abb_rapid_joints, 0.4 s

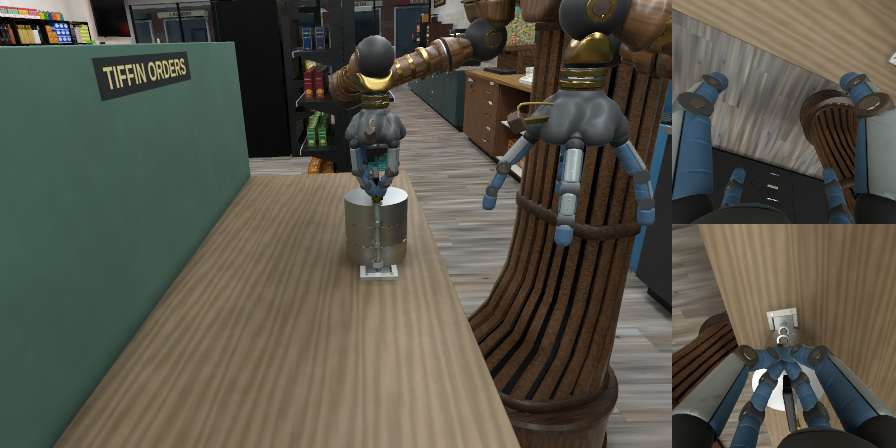R joints 5 73 -75 99 74 -106 157, 563 164 220, 0 1 -100, 37 -93 -1, 5, tips 0 -14 180, 12 -2 179, 1 11 178, -11 -1 178. L joints 105 79 -77 133 91 -107 169, 377 539 278, 0 0 -100, 79 -61 0, 195, tips 0 110 179, 110 0 179, 0 -110 179, -110 0 179. Torso joints 341. Base. Camera 863 1109 537, -19 -91 -38, -97 23 -5
T_ROB_R: MoveAbsJ [5.2,73.0,-75.4,98.7,74.4,-105.8,157.2], vmax, fine, tool0;
T_ROB_R: g_MoveTo 5.3;
T_ROB_R: Set_thumb [0.0,-13.8,179.9];
T_ROB_R: Set_index [11.6,-2.2,178.5];
T_ROB_R: Set_middle [1.1,11.2,178.4];
T_ROB_R: Set_ring [-10.9,-0.5,178.4];
T_ROB_L: MoveAbsJ [105.3,79.0,-77.1,133.2,90.6,-106.8,169.4], vmax, fine, tool0;
T_ROB_L: g_MoveTo 195.4;
T_ROB_L: Set_thumb [0.0,109.7,178.8];
T_ROB_L: Set_index [109.8,0.0,178.8];
T_ROB_L: Set_middle [0.0,-109.8,178.8];
T_ROB_L: Set_ring [-109.8,0.0,178.8];
Set_torso [340.9];
Set_base [0.0,0.0,0.0];

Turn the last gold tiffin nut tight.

T_ROB_R: MoveAbsJ [6.0,77.3,-79.2,98.9,78.6,-102.2,156.5], vmax, fine, tool0;
T_ROB_R: g_MoveTo 4.0;
T_ROB_R: Set_thumb [0.0,-11.8,178.4];
T_ROB_R: Set_index [11.6,1.4,179.4];
T_ROB_R: Set_middle [-0.9,11.7,179.1];
T_ROB_R: Set_ring [-11.4,-1.2,179.2];
T_ROB_L: MoveAbsJ [105.4,79.0,-77.1,133.3,90.6,-106.8,169.4], vmax, fine, tool0;
Set_base [-0.1,0.0,0.0];
